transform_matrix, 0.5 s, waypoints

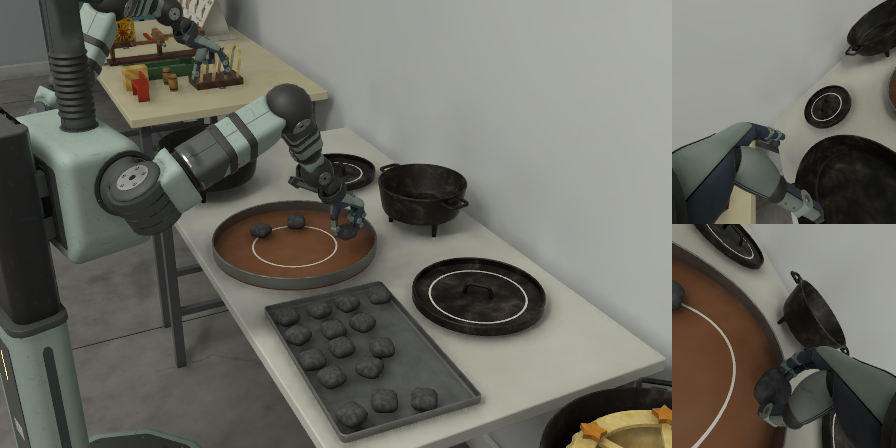R 600 -112 814, -1 -1 -100, 100 4 -1, 39, tips 13 12 104, 20 65 106, 5 64 105, -8 36 47. L 565 397 1068, 1 0 -100, -100 -1 -1, 81, tips 13 11 103, 20 -89 104, 5 -89 105, -9 -34 56. Base. Camera -445 -1361 1675, 56 69 -46, 78 -63 0
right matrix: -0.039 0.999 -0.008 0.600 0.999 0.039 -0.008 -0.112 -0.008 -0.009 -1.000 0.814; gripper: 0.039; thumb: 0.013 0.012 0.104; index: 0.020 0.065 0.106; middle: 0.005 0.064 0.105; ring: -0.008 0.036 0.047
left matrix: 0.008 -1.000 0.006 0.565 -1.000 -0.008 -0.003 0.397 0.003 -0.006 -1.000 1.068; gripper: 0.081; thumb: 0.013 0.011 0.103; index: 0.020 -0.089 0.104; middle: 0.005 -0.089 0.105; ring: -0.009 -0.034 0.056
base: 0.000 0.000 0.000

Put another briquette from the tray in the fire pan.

right matrix: 0.151 0.988 0.000 0.632 0.988 -0.151 -0.001 -0.020 -0.001 0.000 -1.000 0.782; gripper: 0.024; thumb: 0.014 0.029 0.101; index: 0.019 0.057 0.105; middle: 0.005 0.056 0.103; ring: -0.008 0.035 0.047
left matrix: 0.008 -1.000 0.006 0.564 -1.000 -0.008 -0.005 0.398 0.005 -0.006 -1.000 1.068; thumb: 0.013 0.010 0.103
